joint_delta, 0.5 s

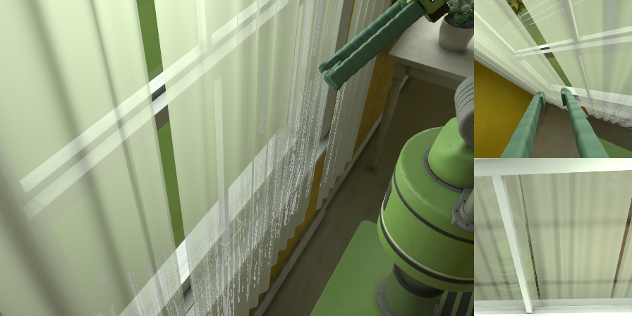R joints -18 -44 140 34 44 161, 350 219 1428, 50 57 -65, 46 -81 -35, 47. Torso joints 124. Camera 112 949 1929, 38 -61 -70, -85 -53 0

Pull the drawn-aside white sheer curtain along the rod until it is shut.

R511451493468591534543
